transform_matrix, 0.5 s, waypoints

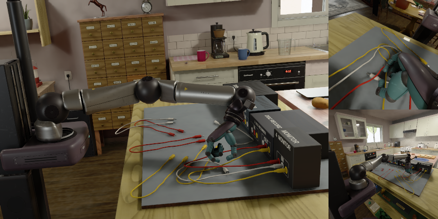R 629 -178 37, 6 -39 -92, -99 -15 0, 11, tips 18 29 107, 18 65 108, 6 43 74, -10 40 66, -21 39 59. Base. Camera 424 -1254 547, 2 96 -28, 100 -5 -8
matrix: 0.142 -0.988 0.056 0.629 -0.910 -0.152 -0.386 -0.178 0.390 0.004 -0.921 0.037; gripper: 0.011; thumb: 0.018 0.029 0.107; index: 0.018 0.065 0.108; middle: 0.006 0.043 0.074; ring: -0.010 0.040 0.066; little: -0.021 0.039 0.059
base: 0.000 0.000 0.000

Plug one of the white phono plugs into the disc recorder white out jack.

matrix: 0.134 -0.989 0.059 0.631 -0.909 -0.146 -0.389 -0.185 0.394 -0.002 -0.919 0.008; middle: 0.006 0.044 0.074; little: -0.022 0.039 0.060
